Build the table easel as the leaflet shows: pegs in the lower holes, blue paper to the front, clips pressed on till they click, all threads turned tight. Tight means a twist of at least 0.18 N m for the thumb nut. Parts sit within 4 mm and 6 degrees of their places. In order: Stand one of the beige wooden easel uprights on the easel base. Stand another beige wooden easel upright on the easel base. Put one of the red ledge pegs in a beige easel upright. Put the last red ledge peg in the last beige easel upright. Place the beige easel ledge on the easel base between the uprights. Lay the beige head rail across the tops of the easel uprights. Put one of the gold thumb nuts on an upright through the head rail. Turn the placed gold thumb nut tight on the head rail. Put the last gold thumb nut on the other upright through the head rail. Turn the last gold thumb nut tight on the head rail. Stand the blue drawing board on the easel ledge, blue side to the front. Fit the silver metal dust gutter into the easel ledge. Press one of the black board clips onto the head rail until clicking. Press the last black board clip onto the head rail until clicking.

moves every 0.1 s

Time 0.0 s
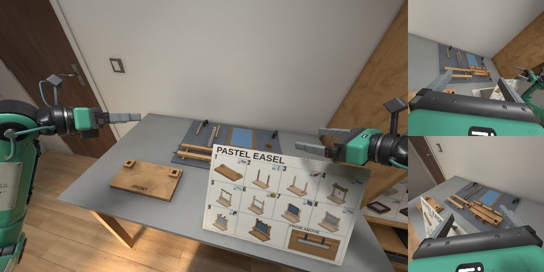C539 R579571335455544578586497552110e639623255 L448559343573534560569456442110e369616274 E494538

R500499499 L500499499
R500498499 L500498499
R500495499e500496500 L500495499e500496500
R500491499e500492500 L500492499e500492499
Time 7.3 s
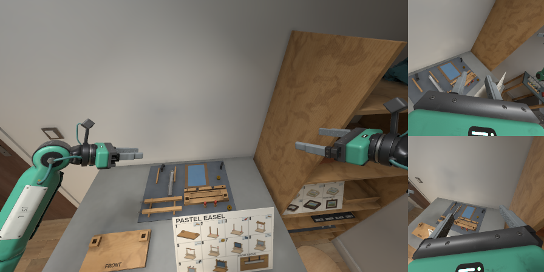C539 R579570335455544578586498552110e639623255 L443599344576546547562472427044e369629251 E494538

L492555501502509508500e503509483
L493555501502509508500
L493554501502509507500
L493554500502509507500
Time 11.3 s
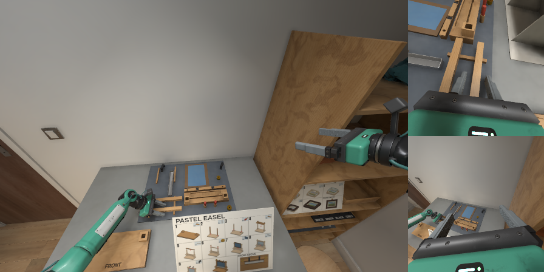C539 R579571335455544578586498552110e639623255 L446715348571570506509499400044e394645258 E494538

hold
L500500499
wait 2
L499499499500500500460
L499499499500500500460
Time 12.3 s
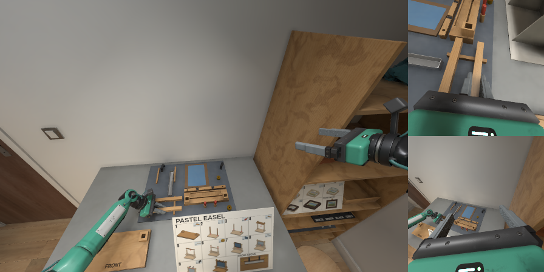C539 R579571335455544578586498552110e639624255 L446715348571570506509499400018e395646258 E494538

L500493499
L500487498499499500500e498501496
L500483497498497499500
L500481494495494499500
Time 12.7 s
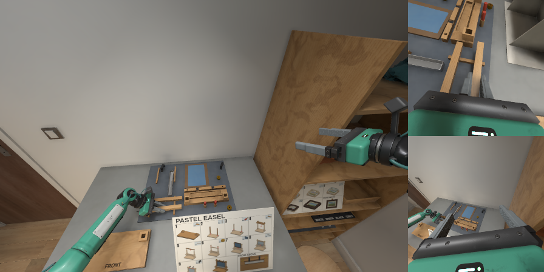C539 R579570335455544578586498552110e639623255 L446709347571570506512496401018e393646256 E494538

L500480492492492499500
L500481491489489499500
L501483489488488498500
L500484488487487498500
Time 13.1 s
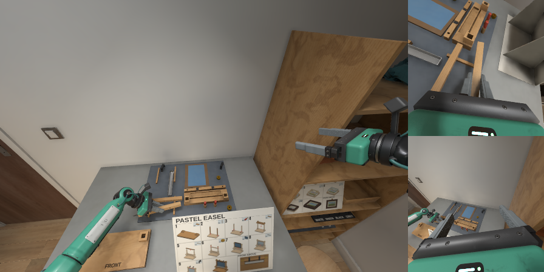C539 R579570335455544578586498552110e639623255 L446702343571570506528480406018e389645251 E494538

L500484488487487498500
L501484488487487499500
L500484488487487499500
L499485487487487498500
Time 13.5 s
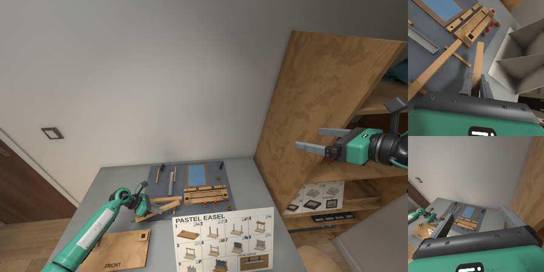C539 R579570335455544578586498552110e639623255 L446695338571571507546462420018e386644246 E494538

L500485487487487498500e497500488
L500484487487487499500e498500489
L499484487487487499500
L499485487487487498500
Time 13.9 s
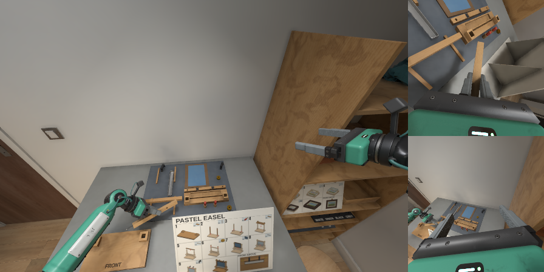C539 R579571335455544578586498552110e639624255 L446690334570571507558449436018e384644241 E494538

L499486486487487498500
L499486486487487499500
L498486486487487499500
L498485486487487498500
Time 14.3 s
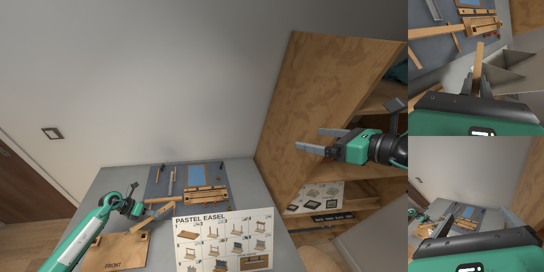C539 R579571335455544578586498552110e639624255 L445683328570571507568436464018e381643235 E494538

L498486486487487498500
L498486486487487499500
L498486485487488499500
L498486485488488498500
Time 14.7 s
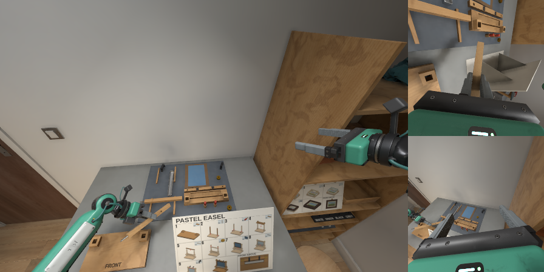C539 R579571335455544578586498552110e639624255 L445677322570571506571430490018e379642230 E494538

L497487485487487498500e498499487
L496487485487487498500
L497488484487487499500
L496488484487487499500
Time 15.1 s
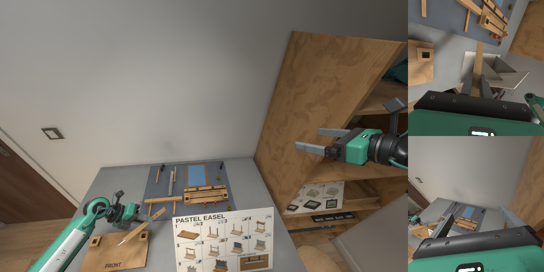C539 R579571335455544578586498552110e639624255 L443672315570571507569430518018e377640224 E494538

L496489484487487498500
L495489485487487498500
L494490484487487499500
L494491483487487499500
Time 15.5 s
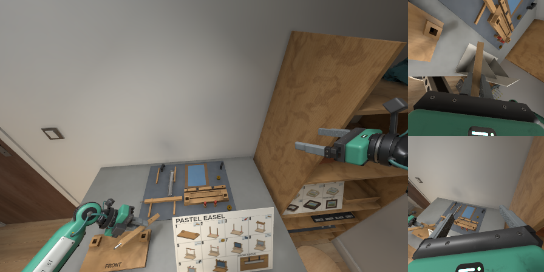C539 R579571335455544578586498552110e639624255 L441668309570571507561435545018e375638218 E494538

L493492484487487498500
L491494484487487498500
L489496485487487499500e498496485
L488500488487487499500
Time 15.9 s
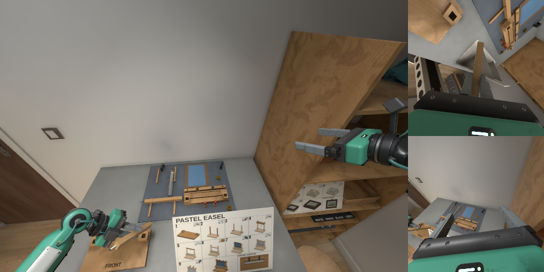C539 R579571335455544578586498552110e639623255 L437666303570571507549445568018e373636211 E494538

L488503492487488499500
L489507497488488499500
L489510502488487499500
L490512506487486498500
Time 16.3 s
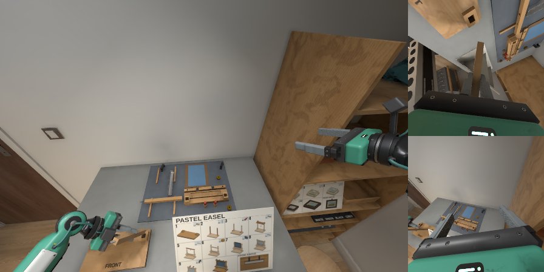C539 R579571335455544578586498552110e639623255 L432669303570571506533460585018e373635209 E494538

L492512508487487498500
L494513510487487499500
L495512512487487499500
L496512513487487499500
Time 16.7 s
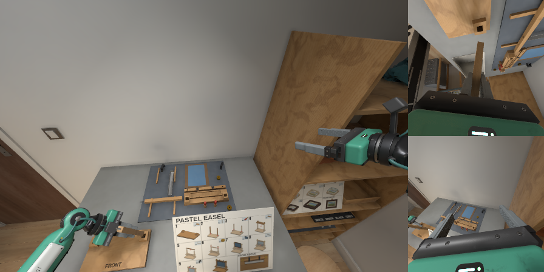C539 R579571335455544578586498552110e639623255 L430675308571571506514477596018e375638212 E494538

L497511513488487499500
L498511513488487499500
L498511512489488499500
L498512510491490499500
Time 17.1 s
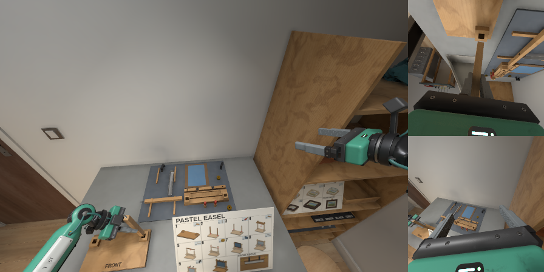C539 R579571335455544578586498552110e639623255 L429680313571571507496495600018e377640217 E494538

L498512507493493500500
L499509504496496500500
L499505501
hold
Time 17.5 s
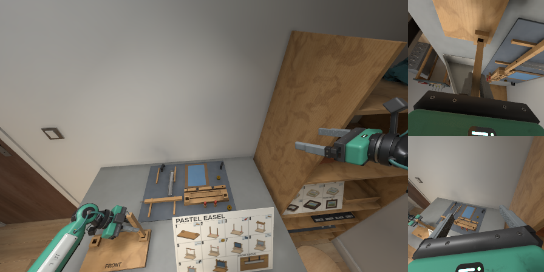C539 R579571335455544578586498552110e639623255 L428684315570571506491500600018e379642219 E494538

L500500499500500500500
hold
hold
E502501
E519506
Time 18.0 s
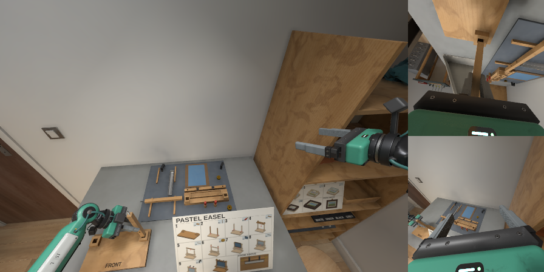C539 R579571334455544578586498551110e639623254 L429684316570571506491500600018e379642220 E494538

E548515
E582525
E607533
E614535
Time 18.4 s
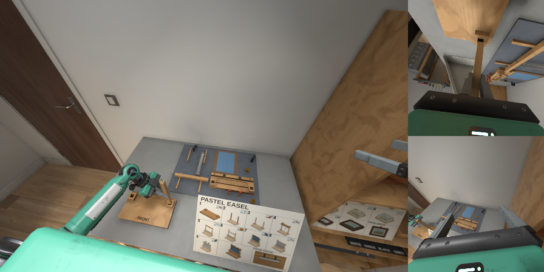C545 R611568303484544588598498519110e640621207 L462682336568571482525500597018e384640263 E514544

E602531
E572522
hold
hold
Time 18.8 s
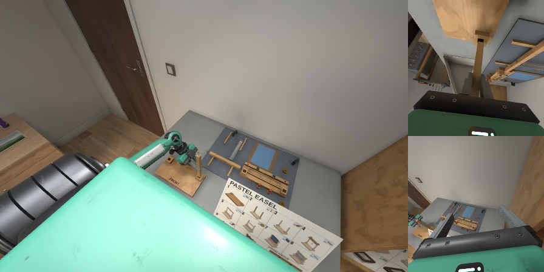C550 R628566268511544589599498489110e627619168 L496680343560571462553500585018e399638297 E532550

hold
hold
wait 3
L498501499
L498502499499501500500e504503499
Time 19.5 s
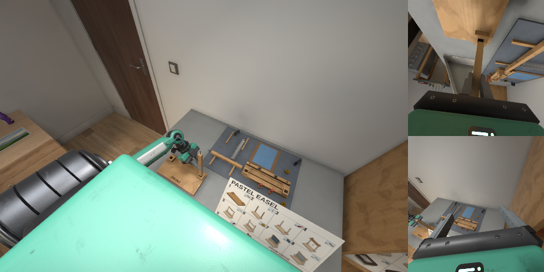C550 R628566266512544589599498488110e626619166 L497680344559571462554500584018e400638298 E532550

L498503500
L499503500499501500500
L499503500
L499503499
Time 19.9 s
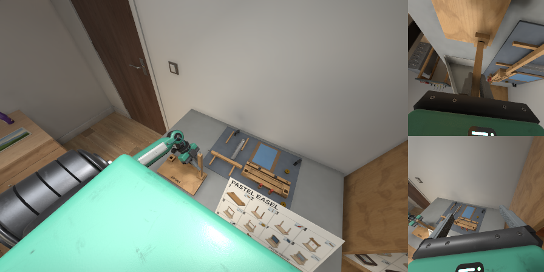C550 R628566266512544589599498488110e626619166 L497682344559570460555502583018e401638298 E532550

L499504499
L499506499
L499507499
L500508499
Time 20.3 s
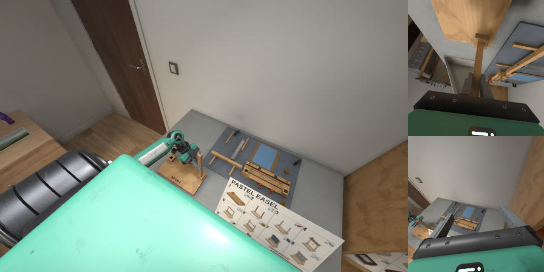C550 R628566267512544589599498488110e626619167 L497682344559570460555502583018e401639299 E532550

hold
hold
L499508499
hold
hold
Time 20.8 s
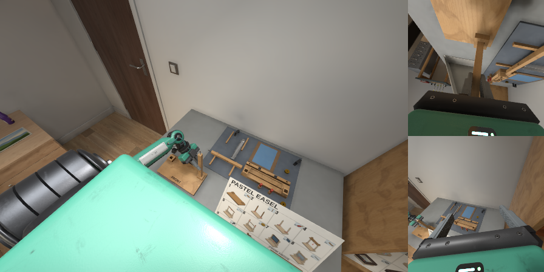C550 R628567267512544589599498488110e626619167 L497682345559570459555502583018e402639300 E532550

L499502499501500500500
L499497499500500500500
L499494499
L499493499
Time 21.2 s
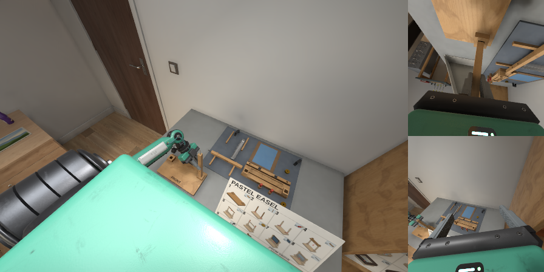C550 R628566266512544589599498488110e626619166 L497681344559570459555502583018e401638299 E532550

hold
L499498499
hold
L499499500
hold
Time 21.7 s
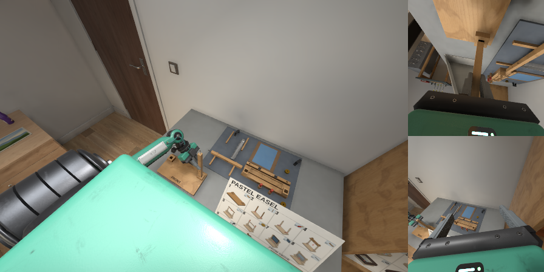C550 R628566266512544589599498488110e626619167 L497681344559570459555502583018e401638299 E532550

L499500499
L499501498
L500501499501500499500
L500501499
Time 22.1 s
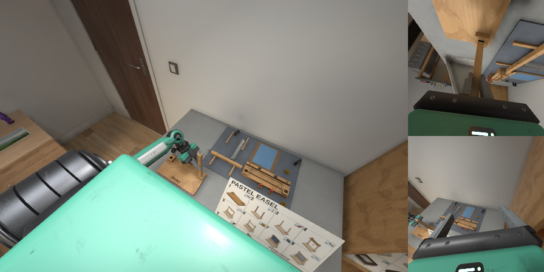C550 R628566266512544589599498488110e626619166 L497681344559570460555501583018e401638299 E532550

L500502499
L499503499
L499505500
L499506500
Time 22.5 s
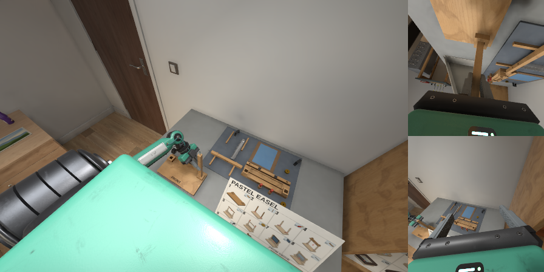C550 R628566266512544589599498488110e626619167 L497682344559569459555502583018e401638299 E532550

L500506499501500500500
L500508499
hold
hold
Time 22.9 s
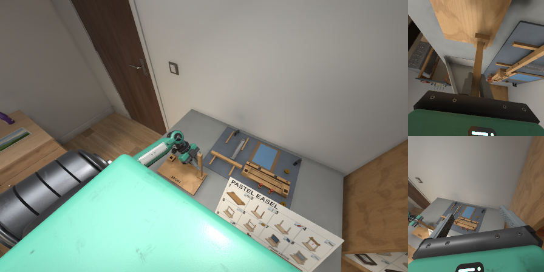C550 R628567267512544589599498488110e626619167 L497682345559569459555502583018e401638300 E532550

hold
hold
L499502499501500500500
L499496499500500500500
L499494499
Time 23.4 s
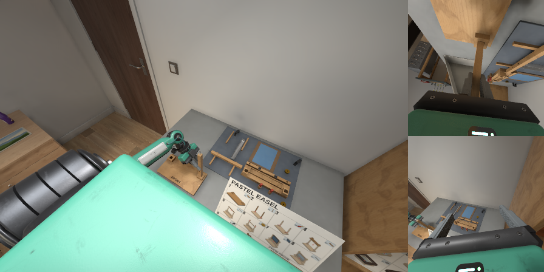C550 R628566267512544589599498488110e626619166 L497681344559569459555502583018e401638299 E532550

L499493499
L499495499
hold
hold
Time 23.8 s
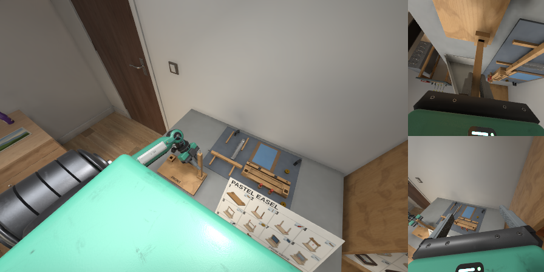C550 R628566266512544589599498488110e626619167 L497680344559569459555502583018e400638299 E532550

hold
L499500499
L499501499
L500502499501500500500
